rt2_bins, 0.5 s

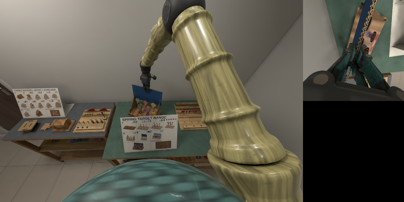R 853 -19 1088, 0 0 -100, -89 45 0, 5. Base. Camera 131 -7 1665, 70 -5 -71, -8 -100 0

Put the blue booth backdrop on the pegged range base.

0 128 128 118 128 128 128 255 128 128 128
